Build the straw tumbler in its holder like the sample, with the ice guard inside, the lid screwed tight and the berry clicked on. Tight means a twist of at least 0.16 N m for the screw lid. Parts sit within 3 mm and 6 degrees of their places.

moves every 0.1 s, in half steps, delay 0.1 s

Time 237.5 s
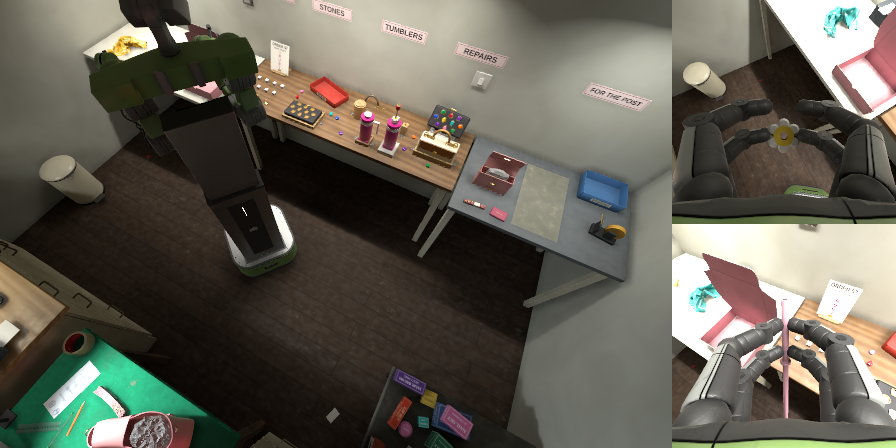C562 R347746657498553585600500502002t519493646i518511646m482510646r482492646e387752548 L233751598465571561586500551023t518520631i518481631m482477631r482523632e296744506

B495477414
B495477413
B495478413
B495478413
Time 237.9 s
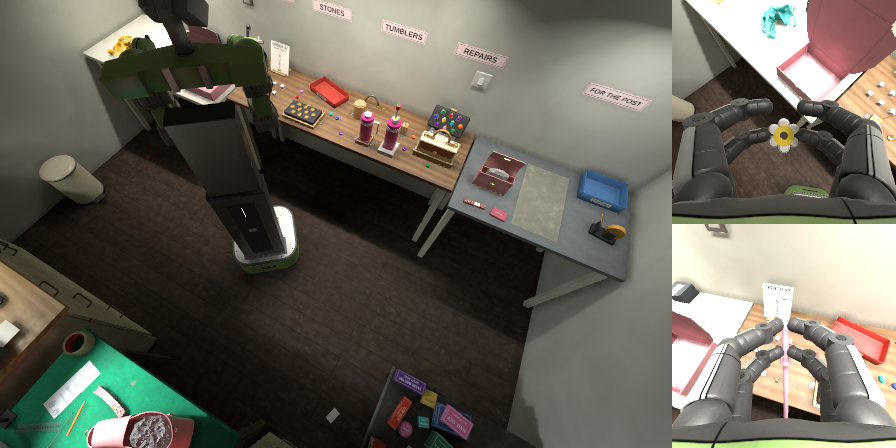C562 R408746657523552582596500474002t519493646i518511646m482510646r482492646e418752540 L281750633483571568597500524023t518520631i518481631m482477631r482523632e319744529

B495477413
B495477414
B495478416
B495479418
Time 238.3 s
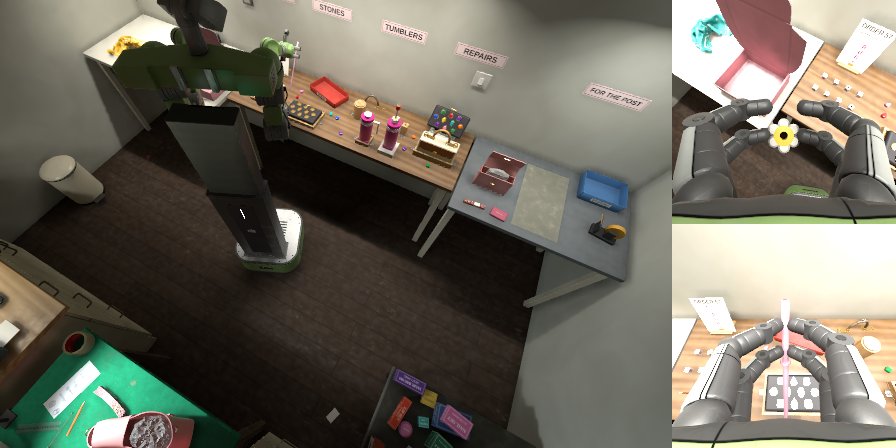C562 R453746645540552575588500453002t519493646i518511646m482510646r482492646e435752531 L325750649499571570600500502023t518520631i518481631m482477631r482523632e335744539

B495480421
B496480424
B496481427
B496482431
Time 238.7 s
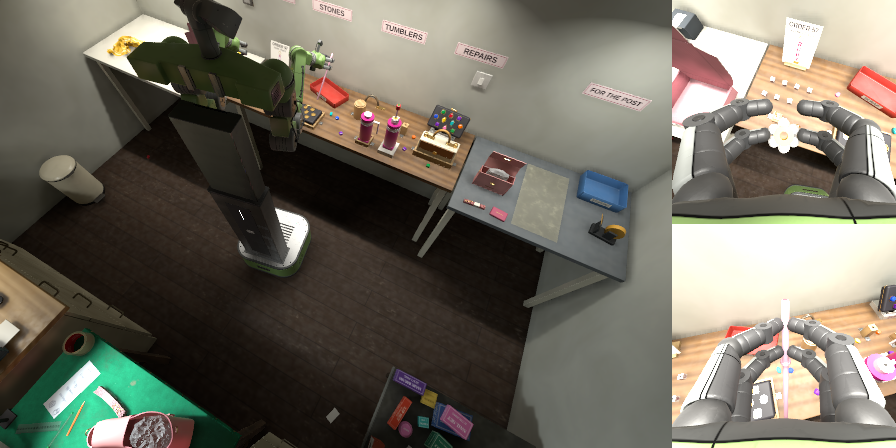C562 R497746621557552564575500434002t519493646i518511646m482510646r482492646e452752515 L373750656515571569598500478023t518520631i518481631m482477631r482523632e358744546

B496483435
B497484440
B497486445
B497487451
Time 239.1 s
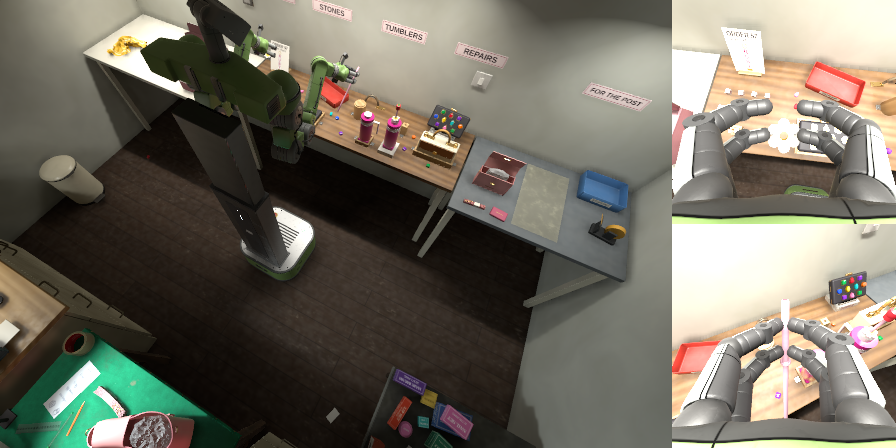C562 R528746594568552551560500420002t519493646i518511646m482510646r482492646e464752499 L414750653528571564592500460023t518520631i518481631m482477631r482523632e377744548

B498489456
B499490462
B499492468
B499493474
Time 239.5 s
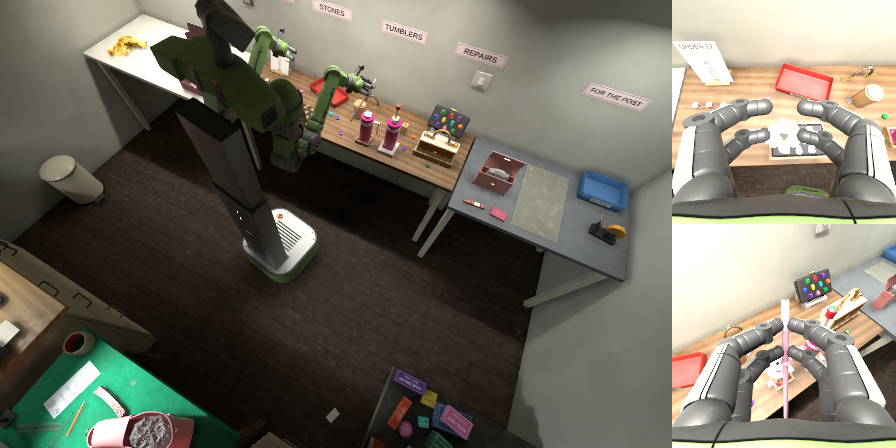C562 R546746573574552542549500413002t519493646i518511646m482510646r482492646e470752487 L441750646537571560585500448023t518520631i518481631m482477631r482523632e390744547

B499495481
B499497487
hold
hold
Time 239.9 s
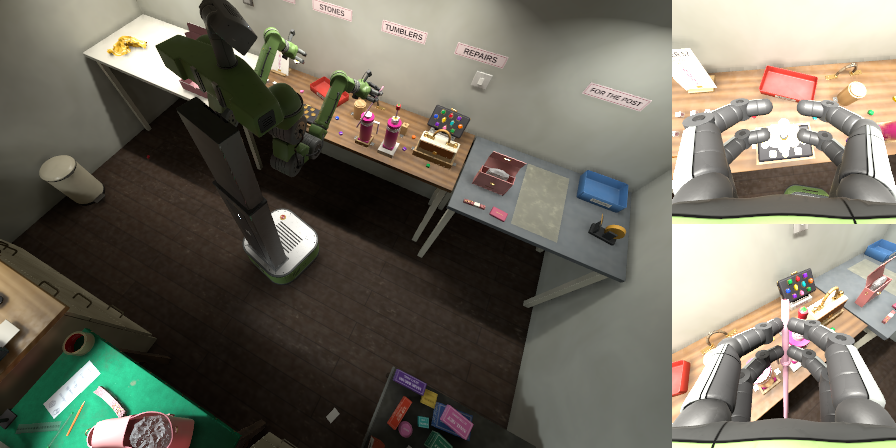C562 R554746562577552537544500410002t519493646i518511646m482510646r482492646e472752482 L453750642540571558582500443023t518520631i518481631m482477631r482523632e396744546

hold
hold
hold
hold
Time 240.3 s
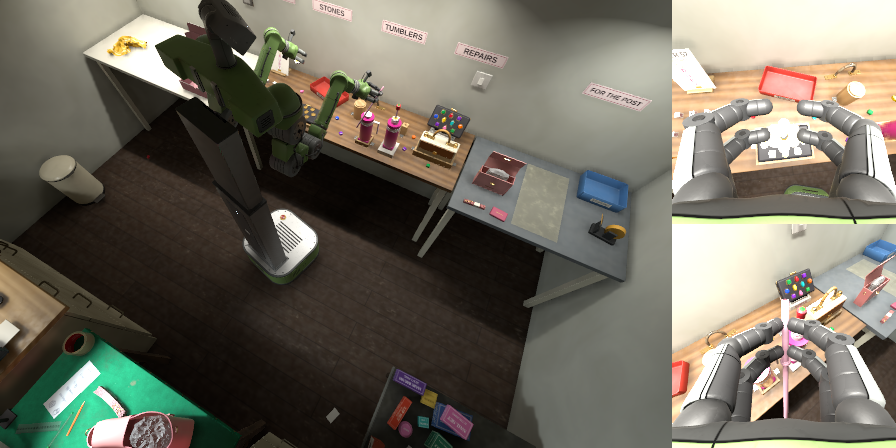C562 R553746563577552537544499410002t519493646i518511646m482510646r482492646e472752482 L452750642540571558582500443023t518520631i518481631m482477631r482523632e396744546

hold
hold
hold
hold
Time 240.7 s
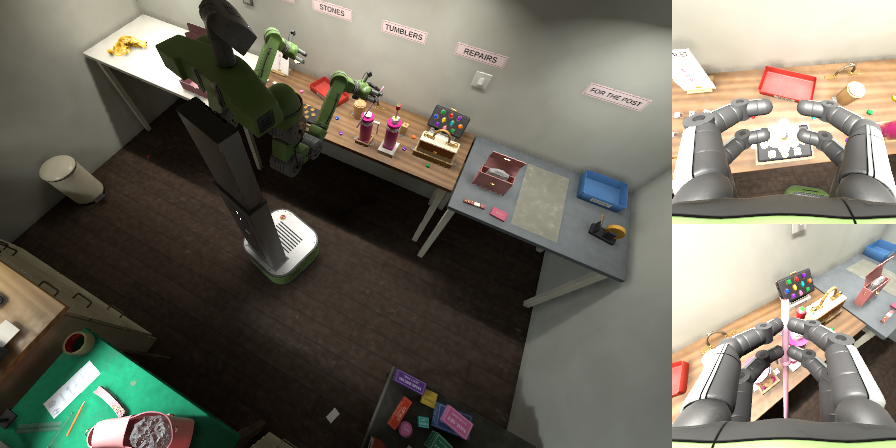C562 R554746562577552537544500410002t519493646i518511646m482510646r482492646e472752481 L453750642540571558582500443023t518520631i518481631m482477631r482523632e396744546

R495490514507496489500
R493480527515490475500
R490476537522484462500
R488474539529480453500
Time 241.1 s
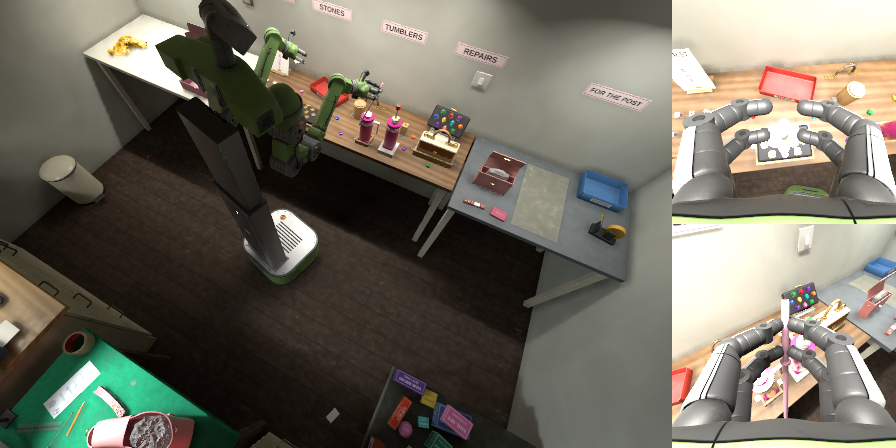C562 R553743567580541544548500412002t519493646i518511646m482510646r482492646e471754481 L453750642540571558582500443023t518520631i518481631m482477631r482523632e396744546

R487480545533478449500
R485488549533478455500
R486502543521486472500
R491512533509494489500
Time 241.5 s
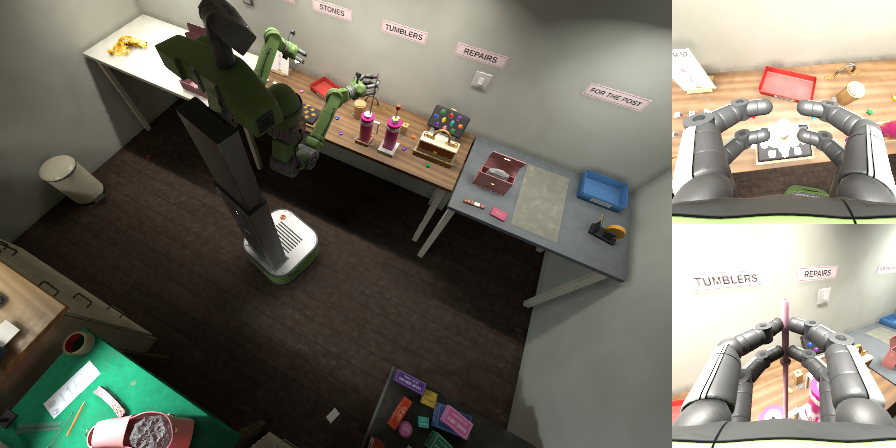C562 R550739578580502560560500420002t519493646i518511646m482510646r482492646e467764476 L453750642540571558582500443023t518520631i518481631m482477631r482523632e396744546

R494512521
R497508510
R498502504i500472484m500476487r500522488
R498500500
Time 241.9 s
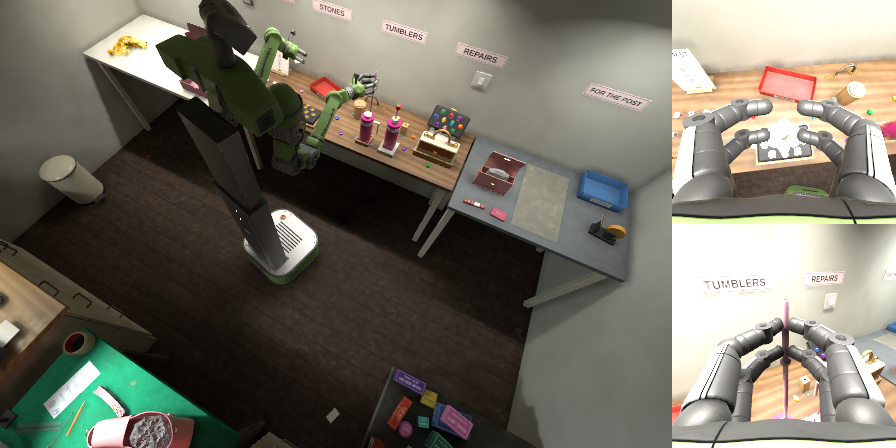C562 R550741582579500561561500421002t519493646i518511646m482510646r482492646e468765477 L453750642540571558582500443023t518520631i518481631m482477631r482523632e396744546

hold
hold
hold
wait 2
R498498496
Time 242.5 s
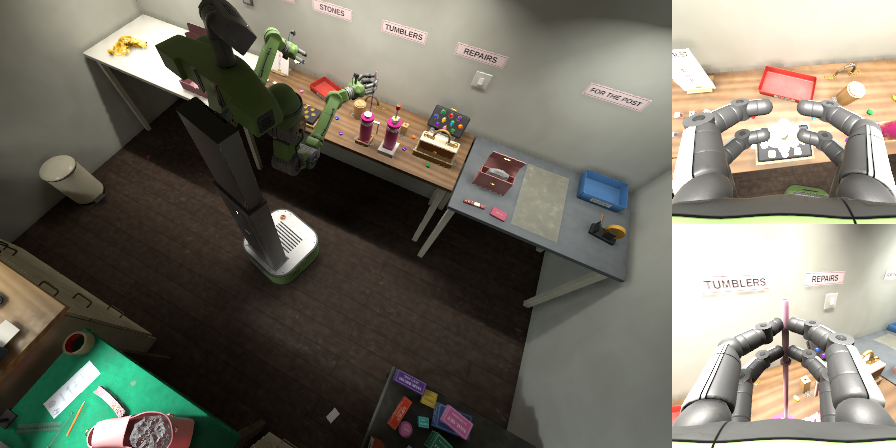C562 R550741582579500561561500421002t519493646i518511646m482510646r482493646e468765478 L453750642540571558582500443023t518520631i518481631m482477631r482523632e396744546

hold
R498498496
hold
hold
R492504501498500500500
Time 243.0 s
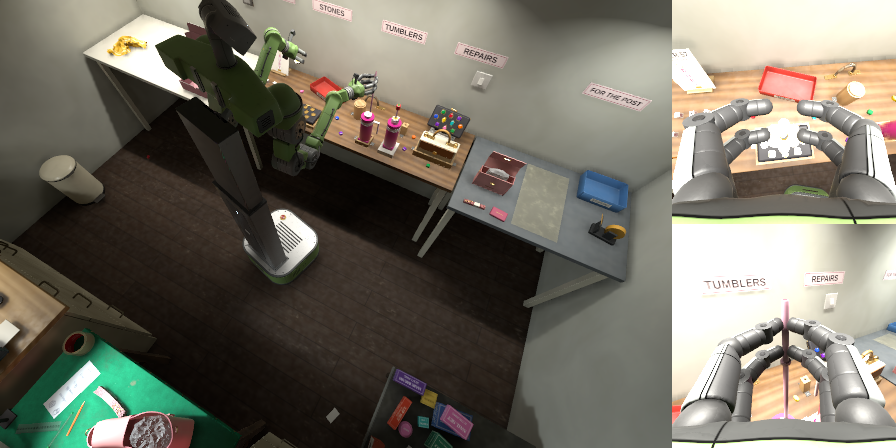C562 R550741582579500561561500421002t519493646i518511646m482510646r482493646e468765478 L453750642540571558582500443023t518520631i518481631m482477631r482523632e396744546

R485506505
R485508505498500498500
R492508501
R496508500
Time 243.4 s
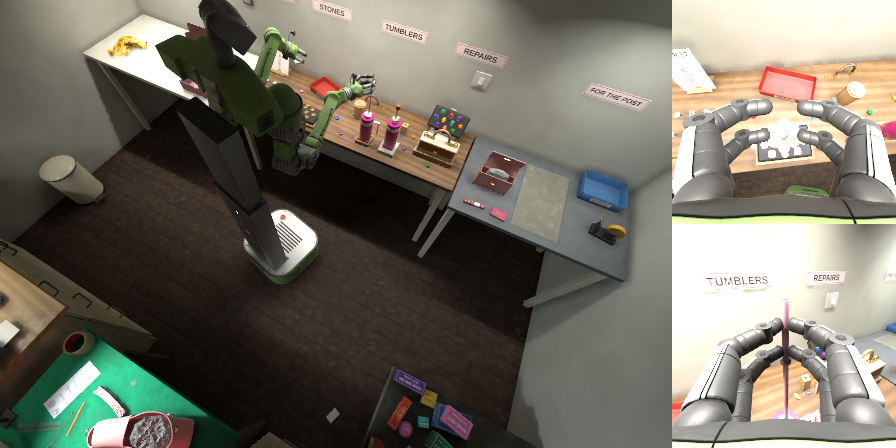C562 R547742583579500561561498421002t519493646i518511646m482510646r482493646e467765478 L453750642540571558582500443023t518520631i518481631m482477631r482523632e396744546

hold
hold
hold
R496500498
R494502497
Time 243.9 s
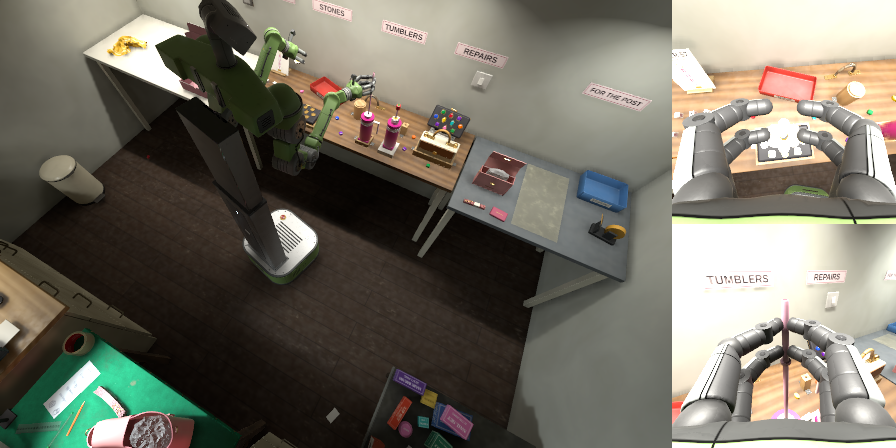C562 R547743583579500561561498421002t519493646i518511646m482510646r482493646e467766478 L453750642540571558582500443023t518520631i518481631m482477631r482523632e396744546

R496506498
R498506496
R500506496
R500506498
